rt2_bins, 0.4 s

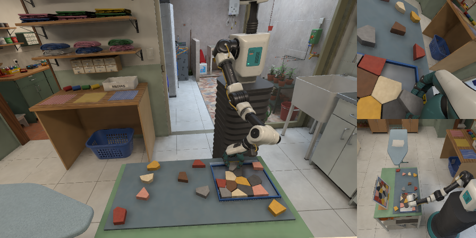R 501 -262 49, 4 6 -100, -57 -82 -7, 34, tips 15 22 124, 24 70 125, 7 72 125, -10 42 56, -22 42 51. Base. Camera 1072 -566 674, -87 7 -49, 11 99 -6

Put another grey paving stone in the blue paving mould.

0 126 126 124 151 113 127 201 128 120 130 128 132 129 128 134 130 128 129 127 128 128 128 128 128 128
